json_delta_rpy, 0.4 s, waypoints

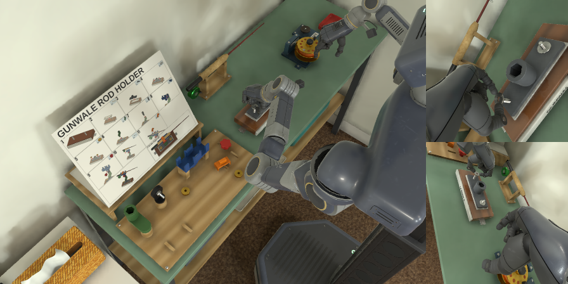R 404 -420 177, 0 0 -100, 71 70 0, 42, tips 15 8 125, 15 86 126, 6 43 75, -10 40 66, -21 39 60. L 509 -130 60, 6 18 -98, -94 35 0, 9, tips 17 -30 107, 18 -63 108, 6 -44 64, -10 -41 58, -22 -41 52. Base. Camera 22 683 1252, 35 -42 -83, -77 -64 0

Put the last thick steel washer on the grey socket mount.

{"right": {"position": {"x": -0.1, "y": 0.0, "z": 0.1}, "thumb": {"thumb_x": 0.0, "thumb_y": 0.1, "thumb_z": 0.0}, "index": {"index_x": 0.0, "index_y": 0.2, "index_z": 0.0}, "middle": {"middle_x": 0.0, "middle_y": 0.0, "middle_z": 0.1}, "ring": {"ring_x": 0.1, "ring_y": 0.1, "ring_z": 0.2}, "little": {"little_x": 0.3, "little_y": 0.0, "little_z": -0.2}}, "left": {"position": {"x": 0.4, "y": 0.3, "z": -8.9}, "rotation": {"roll": -0.1, "pitch": 0.0, "yaw": 0.0}, "grip": 0.00, "thumb": {"thumb_x": 0.2, "thumb_y": -3.6, "thumb_z": -1.7}, "index": {"index_x": 0.1, "index_y": 5.0, "index_z": -1.3}, "middle": {"middle_x": 0.0, "middle_y": 0.0, "middle_z": -0.1}, "ring": {"ring_x": -0.2, "ring_y": -0.2, "ring_z": -0.1}, "little": {"little_x": 0.4, "little_y": 0.0, "little_z": -0.2}}, "base": {"forward": -0.1, "left": 0.0, "turn_left": 0.0}}
